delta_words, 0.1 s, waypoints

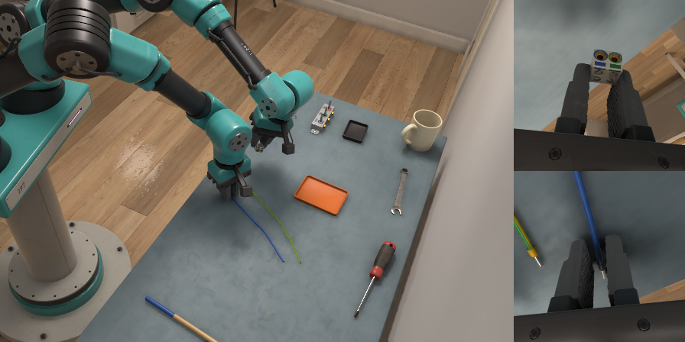R -3 962 842, 3 100 -3, -81 0 -58, 15. L 68 905 972, -36 93 7, -92 -34 -20, 19. Camera 983, 5 72 69, 100 -7 0

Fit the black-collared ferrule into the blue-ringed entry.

R right 2 down 5 near 2 tipaway 0 L right 0 close 19
